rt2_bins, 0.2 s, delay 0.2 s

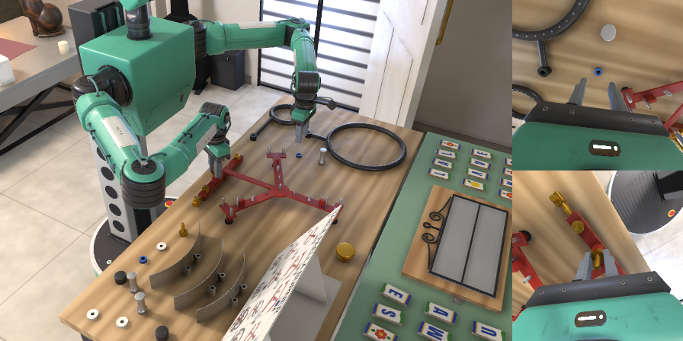R 380 -87 65, 0 -2 -100, -89 45 -1, 23. L 549 210 90, 0 0 -100, 1 -100 0, 42. Base. Camera 1037 -1076 1006, -36 70 -62, 88 48 3

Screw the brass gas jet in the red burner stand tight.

0 128 128 128 129 128 47 223 128 128 128 128 128 128 158 128 128 128
